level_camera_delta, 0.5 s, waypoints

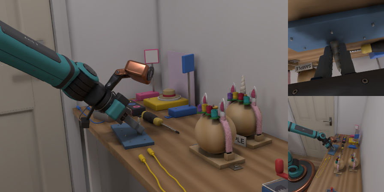R -38 322 986, 66 71 26, -36 0 93, 14. Base. Camera 352, -1 23 97, 100 6 0

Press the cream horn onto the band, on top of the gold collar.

R515450441500499500486 B500500500
